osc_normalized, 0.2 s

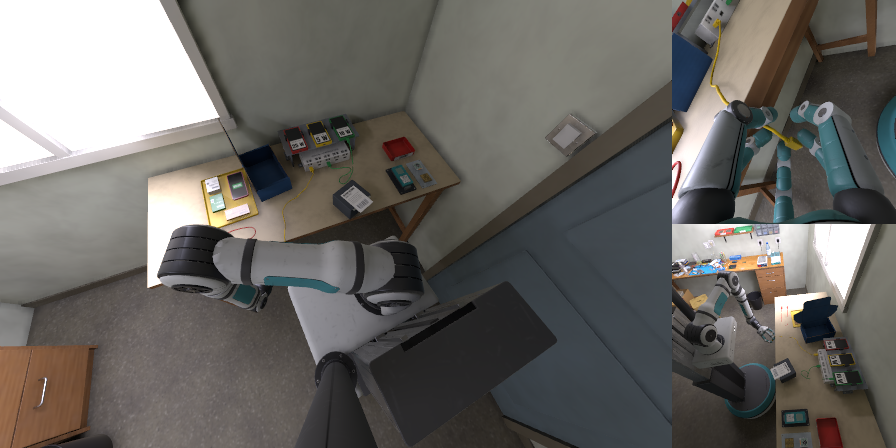R 384 193 803, 62 -62 -48, -27 41 -87, 36, tips 0 -26 147, 25 -8 147, 15 21 147, -15 21 147, -21 -8 145. Base. Camera -2 161 1692, 42 -21 -89, -44 -90 0

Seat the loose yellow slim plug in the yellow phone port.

[0.001, 0.004, 0.000, -0.013, 0.019, 0.008, 0.54, 0.000, 0.000, 0.000, 0.000, 0.000, 0.000, 0.000, 0.000, 0.000, 0.000, 0.000, 0.000, -0.010, -0.002, 0.003, 0.000, 0.000, 0.000]
